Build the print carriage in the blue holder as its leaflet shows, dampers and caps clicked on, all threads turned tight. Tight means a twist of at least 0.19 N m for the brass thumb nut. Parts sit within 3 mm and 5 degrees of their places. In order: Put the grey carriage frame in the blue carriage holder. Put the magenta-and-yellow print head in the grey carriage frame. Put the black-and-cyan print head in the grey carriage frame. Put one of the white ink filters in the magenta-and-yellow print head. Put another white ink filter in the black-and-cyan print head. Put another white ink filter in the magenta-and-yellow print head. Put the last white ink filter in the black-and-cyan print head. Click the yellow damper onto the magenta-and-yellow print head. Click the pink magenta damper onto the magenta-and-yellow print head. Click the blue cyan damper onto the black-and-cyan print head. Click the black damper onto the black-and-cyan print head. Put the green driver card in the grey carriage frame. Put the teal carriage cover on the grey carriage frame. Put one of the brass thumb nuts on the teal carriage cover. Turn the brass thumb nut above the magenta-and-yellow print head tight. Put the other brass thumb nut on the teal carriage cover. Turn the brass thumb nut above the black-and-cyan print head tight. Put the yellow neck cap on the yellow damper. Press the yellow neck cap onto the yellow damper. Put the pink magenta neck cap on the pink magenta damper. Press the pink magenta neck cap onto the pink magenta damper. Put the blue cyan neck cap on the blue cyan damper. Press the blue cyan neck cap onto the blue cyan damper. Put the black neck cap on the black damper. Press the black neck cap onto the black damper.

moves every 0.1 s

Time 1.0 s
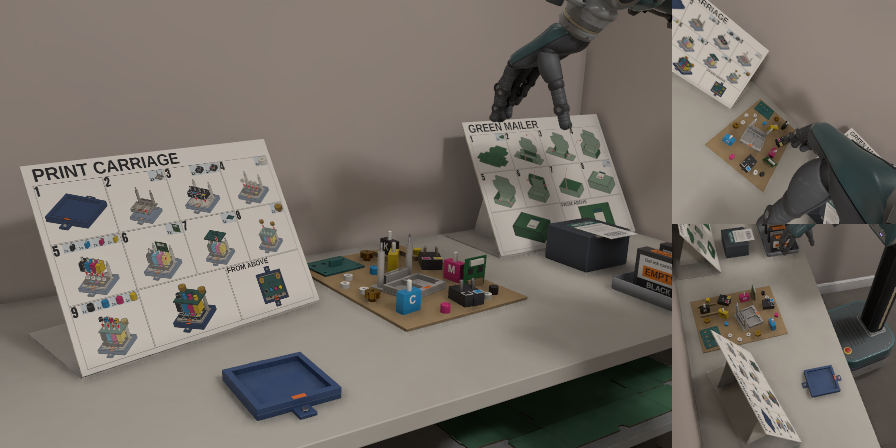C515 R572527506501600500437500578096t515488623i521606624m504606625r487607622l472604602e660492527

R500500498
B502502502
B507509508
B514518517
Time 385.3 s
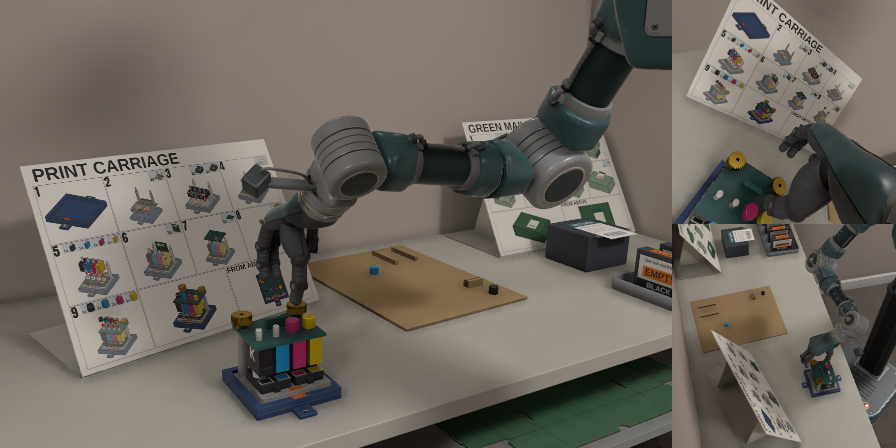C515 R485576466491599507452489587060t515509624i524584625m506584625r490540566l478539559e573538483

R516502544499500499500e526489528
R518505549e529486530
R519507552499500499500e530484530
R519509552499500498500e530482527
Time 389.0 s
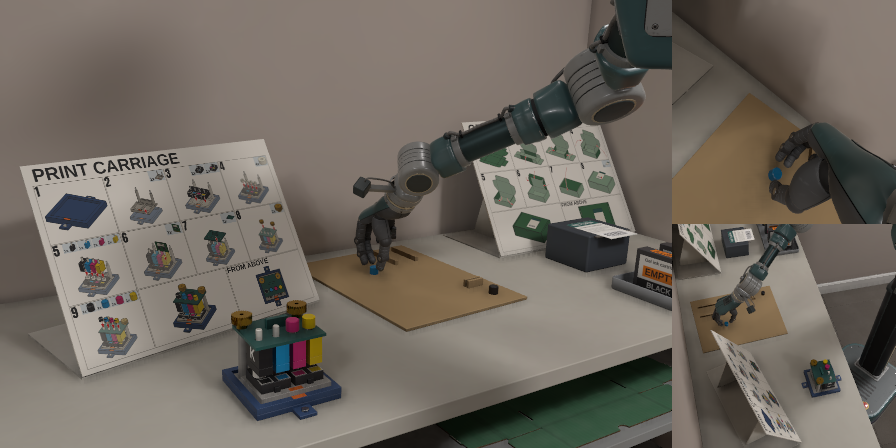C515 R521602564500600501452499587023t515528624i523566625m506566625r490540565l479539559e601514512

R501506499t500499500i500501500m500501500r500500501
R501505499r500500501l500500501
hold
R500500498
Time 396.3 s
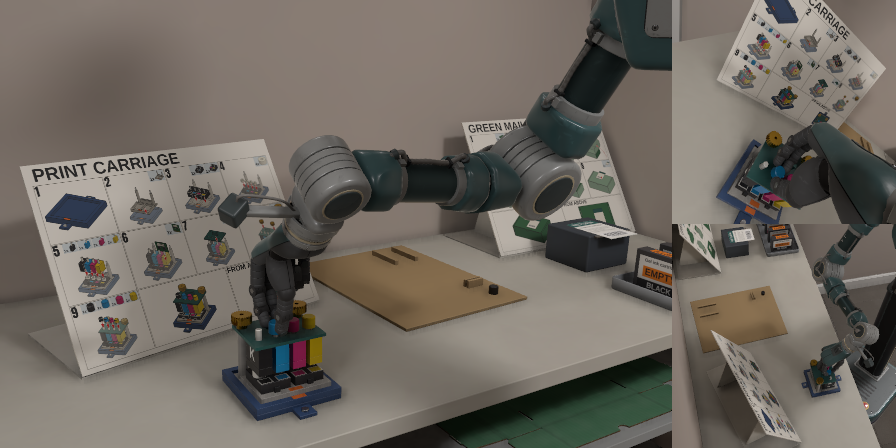C515 R483583450499600500452500588012t515532625i524560625m506558625r490542556l478542551e565541474

Ri500502500m500503500
Rt500499499
Ri500501500m500504501
hold
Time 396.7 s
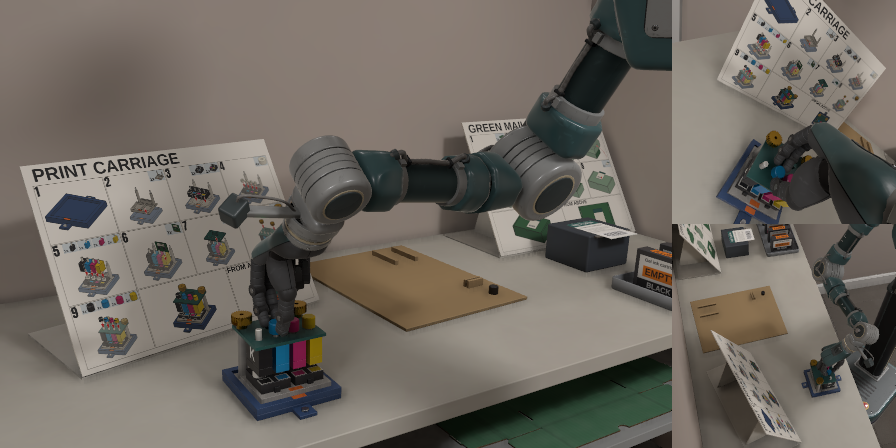C515 R483583450499600500452500588015t515531624i524562625m506559624r490542556l478542551e565541474

R500498499m501504501
R500495499
R500492499
R501491498m500502501r500500502l500499501
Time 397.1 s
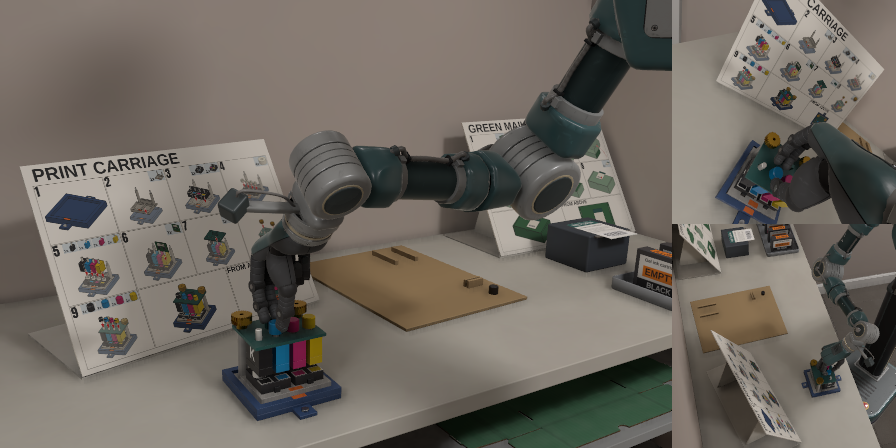C515 R483581450499600500452500588017t515530624i524562625m507563625r490542556l478542551e565541474

R501494498t500500501i500501500m499501500r500500504l500499503
Rr500499503l501498504
Ri500501500r500499506l501499505
Rl501499503
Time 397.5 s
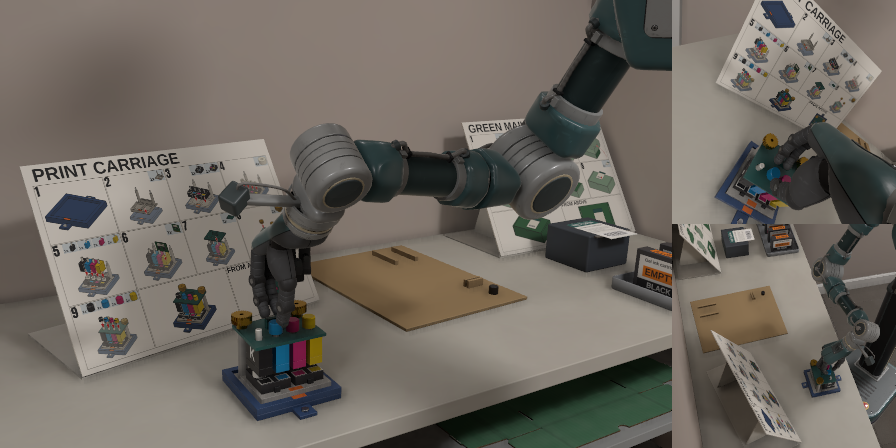C515 R483580450499600500452500588018t515530624i524563625m506564625r490541561l478539555e565540474

R500499499t500497500i500503500m500503500r500500504
R499498501501500501500t500492500i500509500m500508500r500500502l500500502
R497496504502500502500t500486500i500514500m500513500r500500502
R495495508503499502500t500483500i500517500m500516500
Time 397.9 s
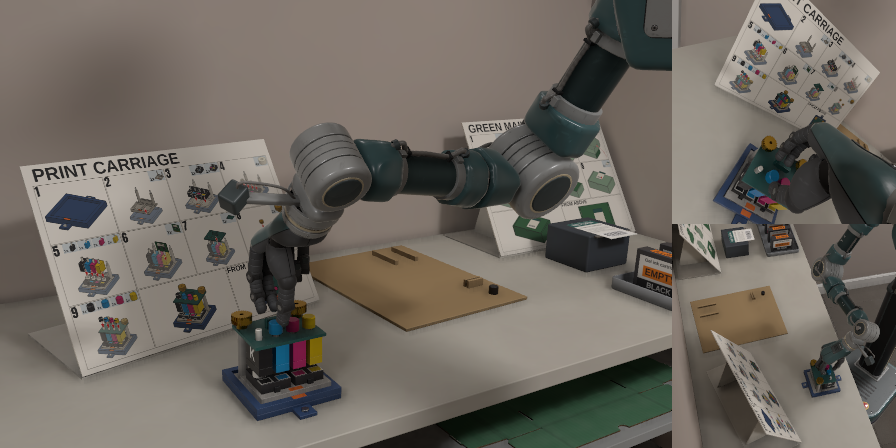C515 R482579451498600501452498588033t515523625i524571625m506571625r490540565l478539558e565540475

R493495511503499503500t500486500i500513500m500513500l500500502
R493497513503500504500
R493498513503500504500l501500501e500495509
R495500510503500504500e499496507
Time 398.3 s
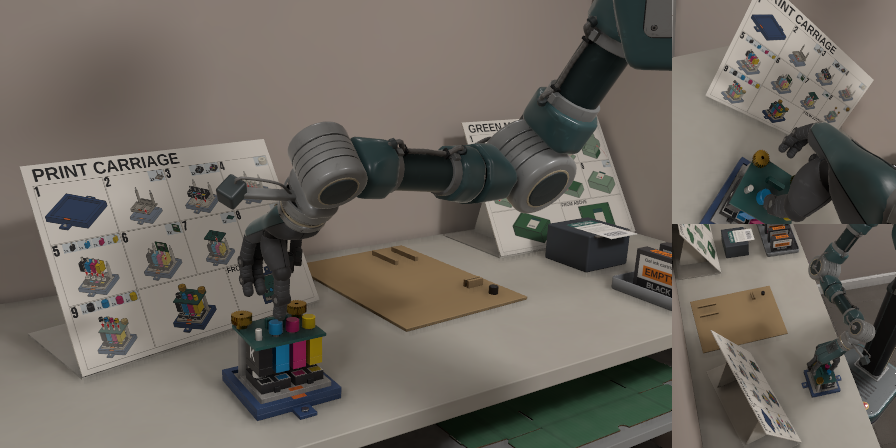C515 R479578457493600506451492587059t515510625i524584625m506584625r490540566l478539560e565539478

R496501506
R499500502501500501500
R500499500
hold
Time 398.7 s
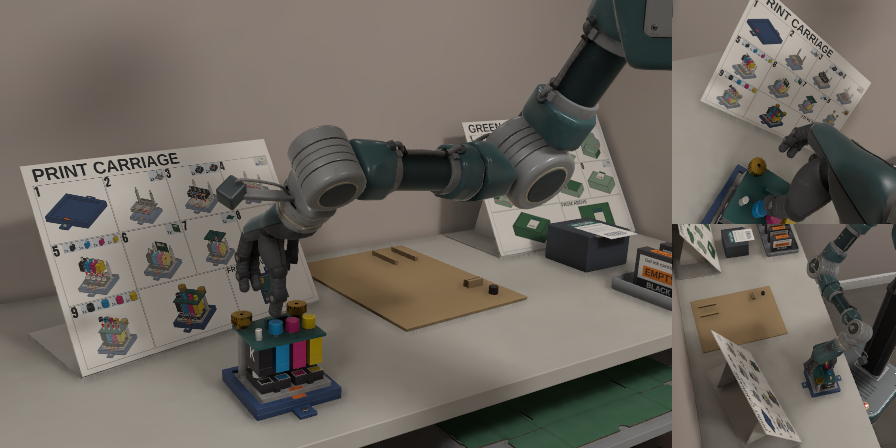C515 R478578459491599507451489587060t515509625i524584625m506584625r490540566l479539559e565538479

hold
R501502498
R501504498500501500500
R501507498
R501508498
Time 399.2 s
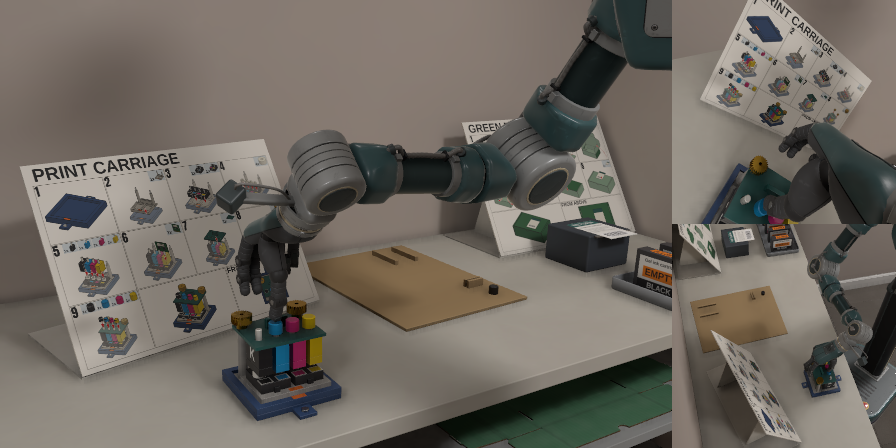C515 R478579459491599507452489587060t515509624i524584625m506584625r490540566l479539559e565538478

R502512498
R502515499
R503518499502500499500
R503520499
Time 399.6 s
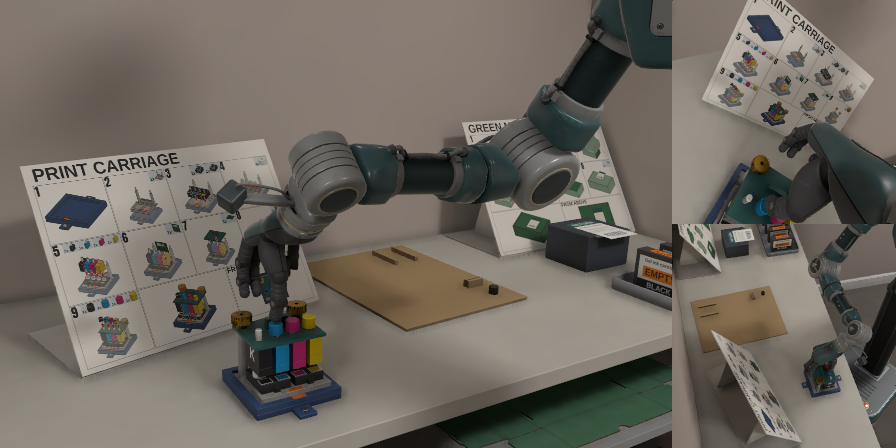C515 R478580458491599506452490587059t514510624i524584625m506584625r490540566l479539559e565539478

hold
Rt503498501
Rt503497501
Rt503496501
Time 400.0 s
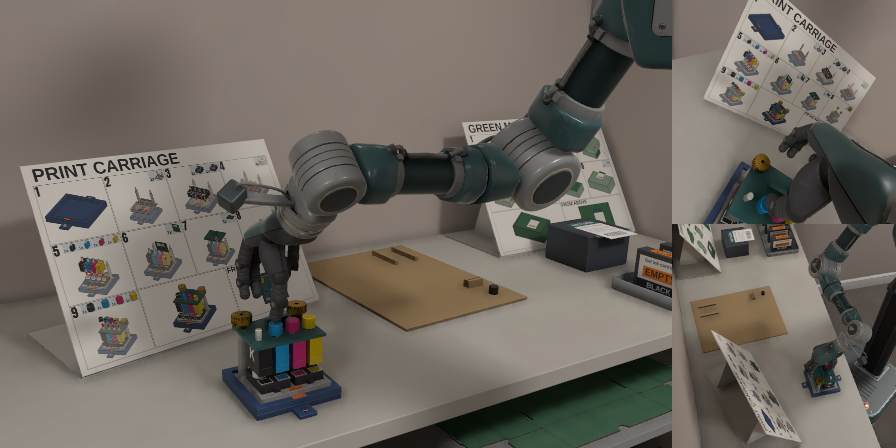C515 R478580458491599505452492587057t514511624i524584625m506584625r490540566l479539559e565539478

hold
R502515501t504496501
R502510500t504495502
R501505500
R500501499
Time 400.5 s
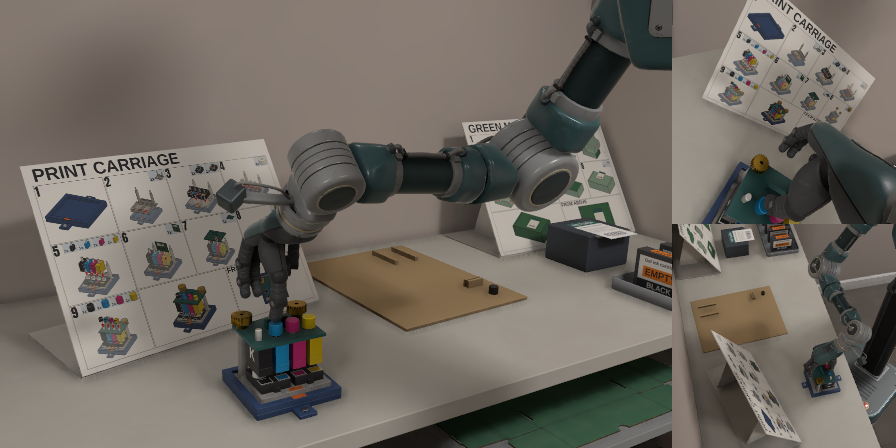C515 R478580459492600505452491587059t515510625i524584625m506584625r490540566l479539559e565539478

R500498498
R501496497t503497500
hold
Rt498502499
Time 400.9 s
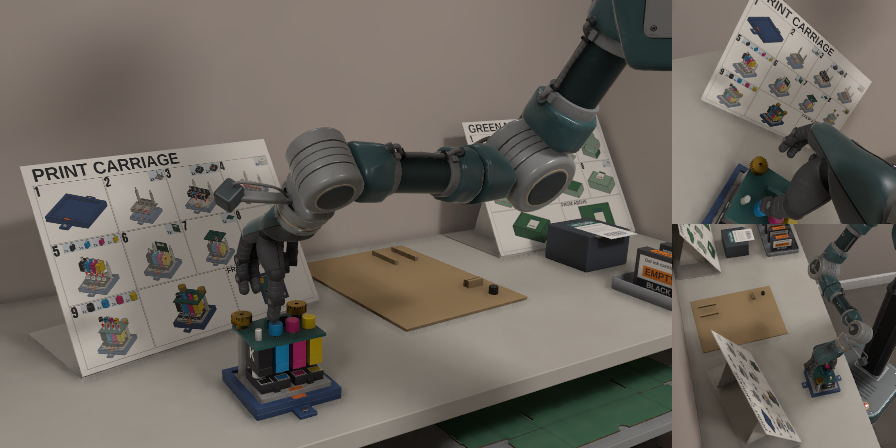C515 R478578459492599507452490587063t518506625i524584625m506584625r490540566l479539559e565539478

R501499499
hold
R501499499t499501500
R503495500e500497505
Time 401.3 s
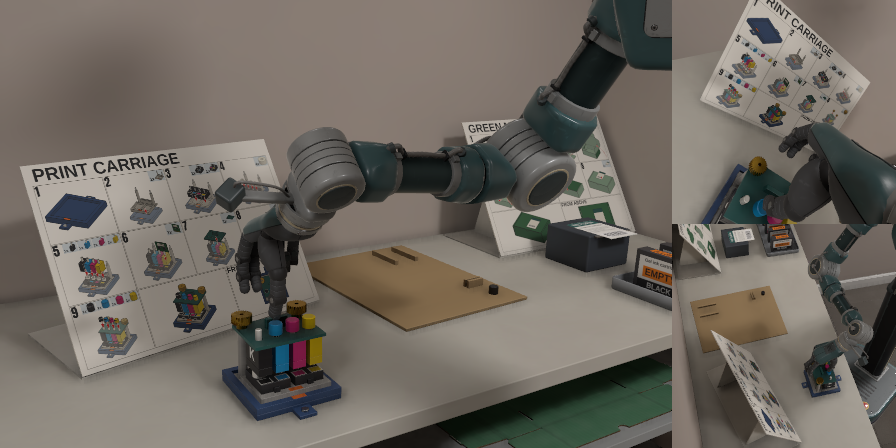C515 R478578459491599508452489587060t516509625i524584625m506584625r490540566l479539559e565539478

R506492504
R514492512
R524496520
R533500527499500499500
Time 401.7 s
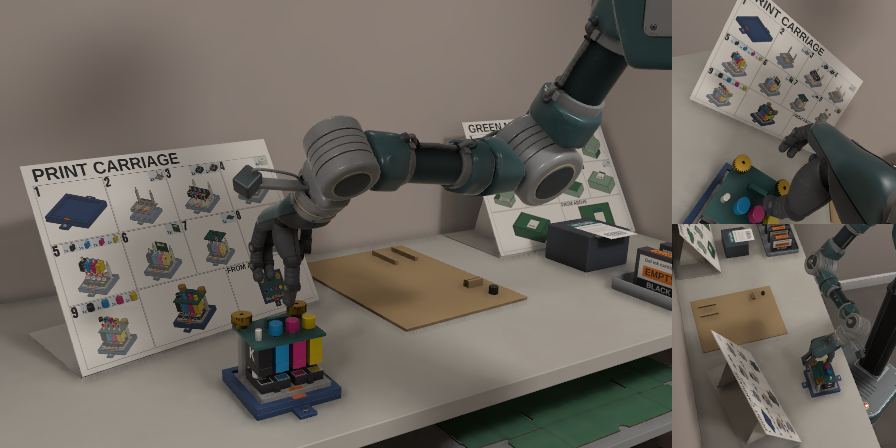C515 R484576464491599508452489587060t515509625i524584625m506584625r490540566l479539559e570538483

R538503532e539491530
R540506534499500499500e542487532
R540507534499500499500e544484529
R540508533499500499500e545481527
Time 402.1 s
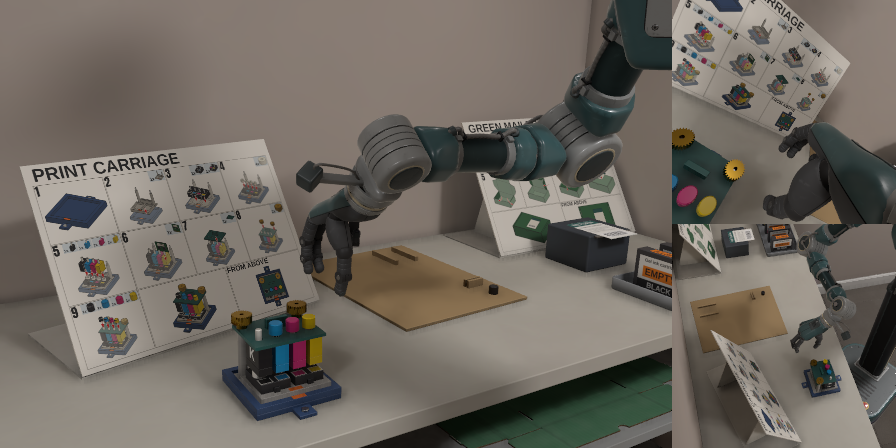C515 R501578478493600506452491587060t515509625i524584625m506584625r490540566l479539559e589533495

R540508533499500499500
R540508534499500498500
R540509534
R540509534
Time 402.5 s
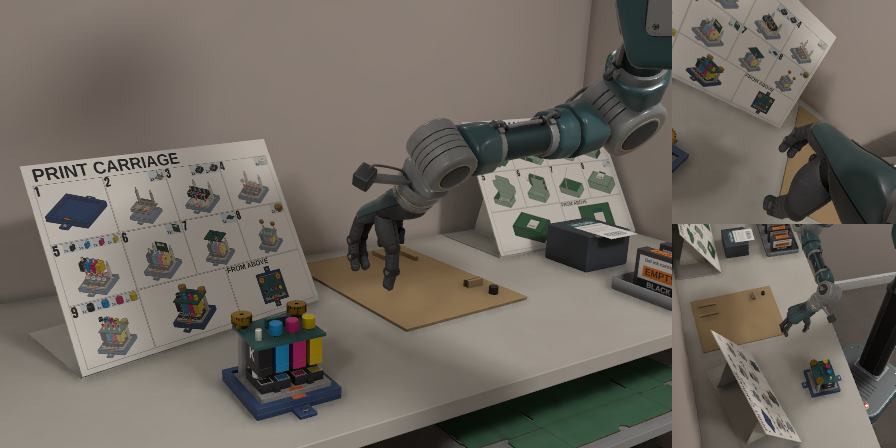C515 R518582492495600504452494587060t515509625i524584625m506584625r490540566l479539559e607522505

R540508534499500499500e535461521
R540508534e531458520
R540508534499500499500e527457517
R540509534e525457514
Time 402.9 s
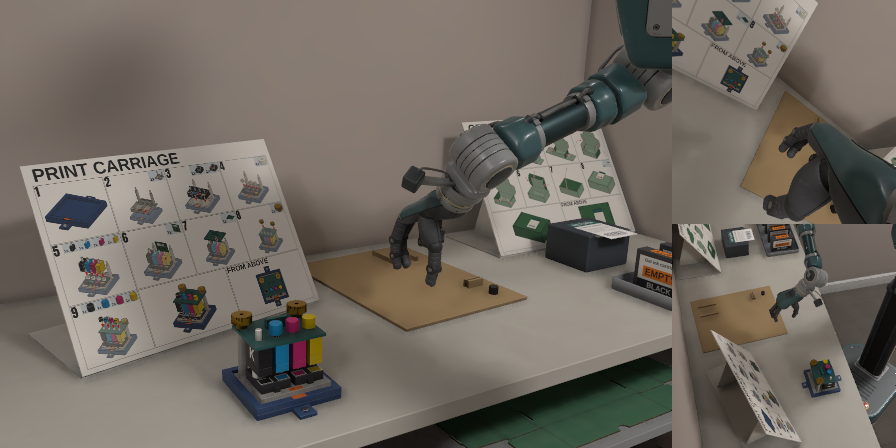C515 R535586507496600503452496587060t515509625i524584625m506584625r490540566l479539559e621506512

R540508534499500498500e519458512
R540509533e515460510
R540509534
R540510534499500499500
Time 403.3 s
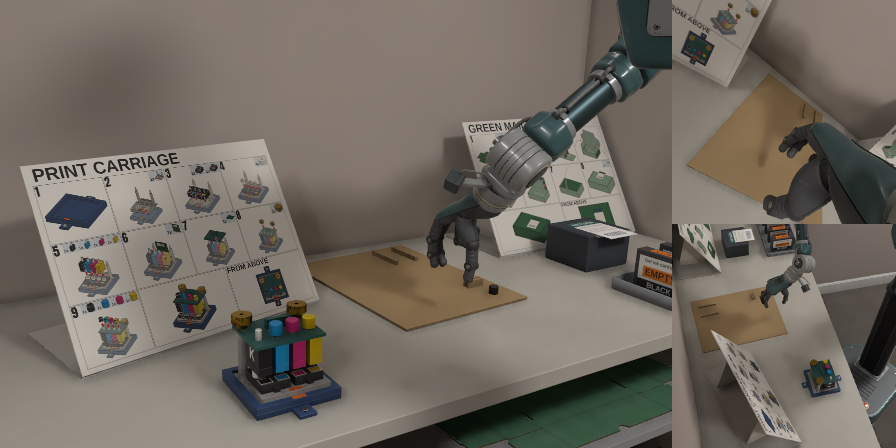C515 R553590521498600501452498587060t515509625i524584625m506584625r490540566l479539559e628489516

R539511533
R535511530500500499500
R531512526500500499500
R524513520
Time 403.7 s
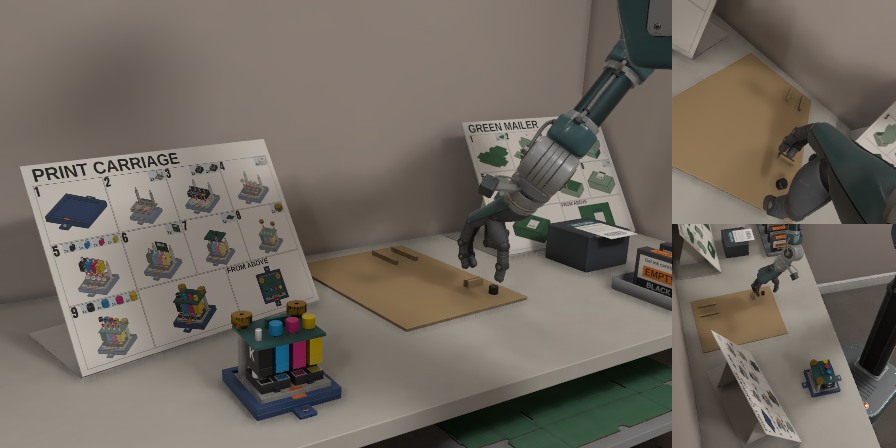C515 R568595534499600500451499587060t515509625i524584625m506584625r490540566l479539559e630480517

R517514513
R508512506
R503509501
R500504499
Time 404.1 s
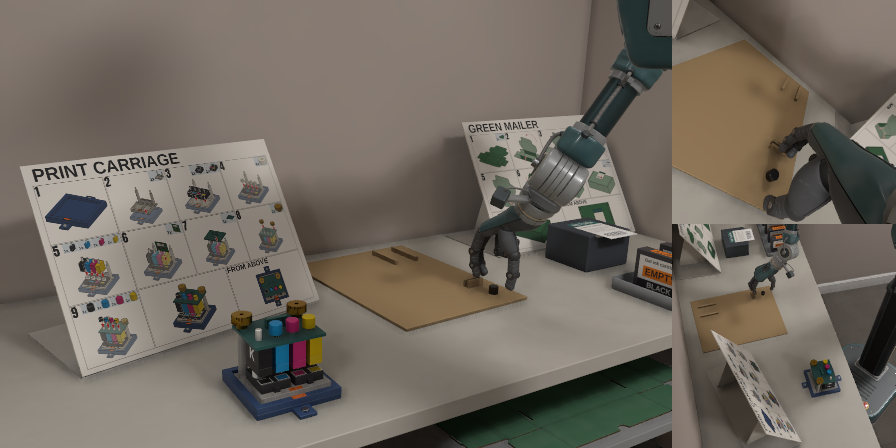C515 R573600538499600500451500587060t515509625i524584625m506584625r490540566l479539559e630482517

hold
hold
hold
R500500499t500502500i500497500m500497500
R501500500500501499500t500507500i500491500m500492500
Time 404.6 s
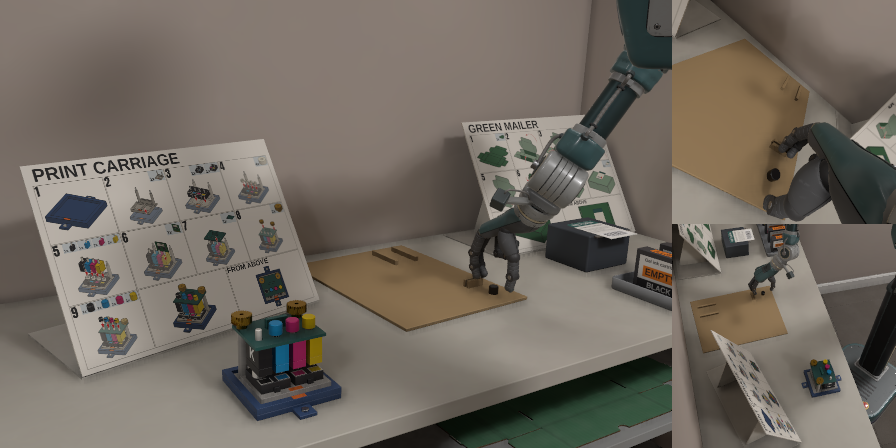C515 R573601538499600500452500587057t515510625i524582625m506582625r490540566l479539559e630483517

Rt500511500i500488500m500488500
R500500499500500500500t500511500i500488500m500488500
Rt500511500i500495500m500495500
Rt500503500i500496500m500495500
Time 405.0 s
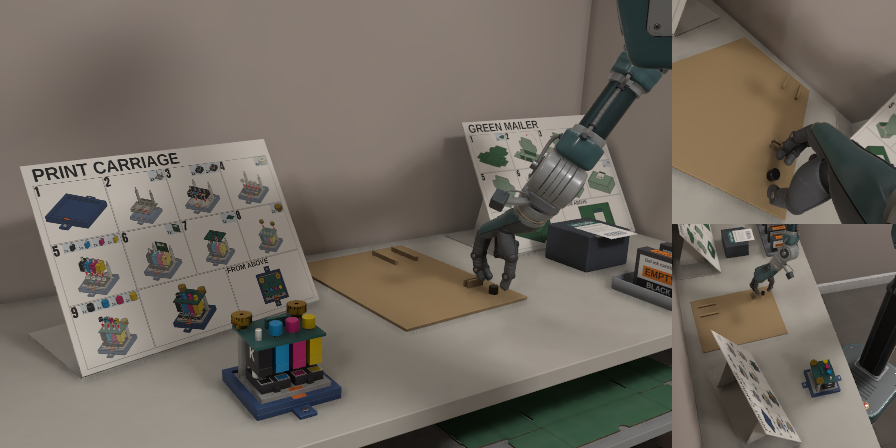C515 R573601538500600500452500588032t515523625i524570625m506571625r490540566l479539559e630483517

R500500499t500504500
Rt500502499i500497500m500498500
R500500499t500508498i499495499m500497499r500500498l500500498
R500500499t500501500i500499500m500500501r500500501l500499500
